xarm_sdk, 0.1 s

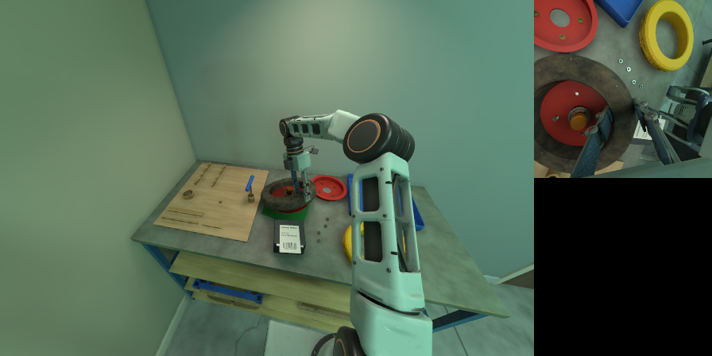R 538 106 1054, -28 -27 -92, -67 -63 39, 45. Base. Camera 4 151 1593, 74 14 -66, 19 -98 0
arm.set_servo_cartesian([538.3, 105.7, 1054.2, 156.9, -0.2, -46.4])
arm.set_gripper_position(275)
base.move(0.0, 0.0, 0.0)

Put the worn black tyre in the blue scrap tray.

arm.set_servo_cartesian([545.4, 112.0, 1067.9, 155.1, -0.1, -46.4])
arm.set_gripper_position(217)
base.move(0.1, 0.0, 0.0)
